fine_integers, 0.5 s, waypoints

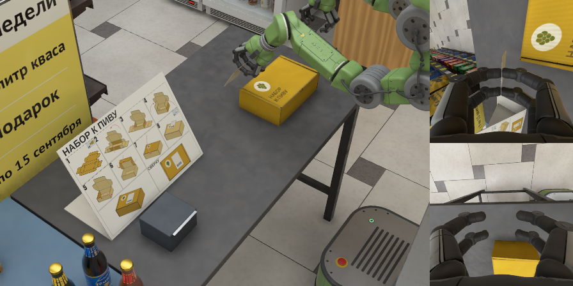R 586 -273 129, 9 0 -100, -100 0 -9, 46, tips 18 -31 130, 18 31 131, -18 31 131, -18 -31 131. L 620 161 188, 57 1 -82, -82 0 -57, 0, tips 19 6 129, 18 -6 130, -18 -6 130, -18 6 130. Base. Camera -211 1406 1298, 43 -57 -70, -80 -61 0
58620,-27332,12933,-21763,21829,-987,4623,1841,-3122,13037,1842,3101,13082,-1842,3141,13099,-1842,-3074,13065,62030,16097,18774,-18700,18697,-5818,0,1902,601,12942,1842,-559,12970,-1842,-598,13032,-1842,590,12975,0,0,0

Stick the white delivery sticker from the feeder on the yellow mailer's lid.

58624,-27342,12924,-21760,21826,-981,4619,1841,-3139,13036,1842,3085,13080,-1842,3170,13095,-1842,-3013,13032,58700,4235,17738,-18712,18740,-5879,0,1802,-399,12242,1942,1241,11670,-1742,1402,11432,-1742,-1310,11675,-3,-1,0
